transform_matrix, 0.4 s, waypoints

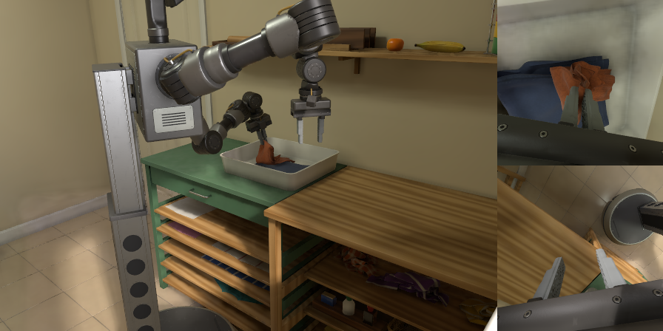R 432 -290 332, 0 0 -100, -98 22 0, 48. L 543 394 125, 26 3 -97, 96 11 26, 7. Base. Camera -150 -1420 704, 30 89 -34, 94 -33 -4
right matrix: -0.215 -0.977 0.003 0.432 -0.977 0.215 -0.001 -0.290 0.000 -0.003 -1.000 0.332; gripper: 0.048
left matrix: -0.111 0.961 0.255 0.543 0.994 0.107 0.028 0.394 -0.001 0.257 -0.966 0.125; gripper: 0.007
base: 0.000 0.000 0.000

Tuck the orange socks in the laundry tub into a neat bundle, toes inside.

left matrix: -0.126 0.971 0.206 0.553 0.992 0.123 0.024 0.396 -0.002 0.207 -0.978 0.115; gripper: 0.008
